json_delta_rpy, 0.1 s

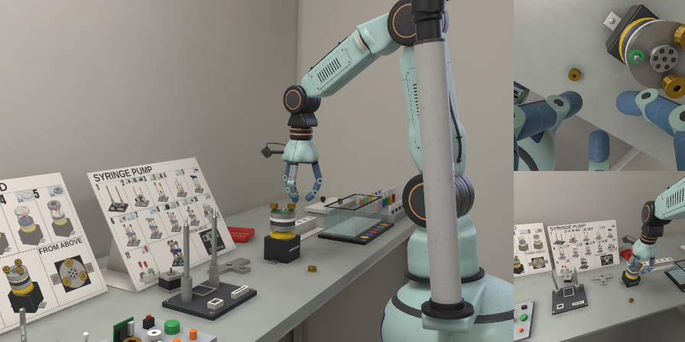R 345 -66 1091, 1 -1 -100, 8 -100 1, 32, tips 0 -24 146, 21 12 147, -21 12 146. Base. Camera -259 1156 1340, 51 -85 -13, -86 -52 1

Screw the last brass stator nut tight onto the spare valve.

{"arm": {"position": {"x": -9.3, "y": 3.0, "z": -3.2}, "rotation": {"roll": -0.1, "pitch": 0.1, "yaw": 11.0}}}
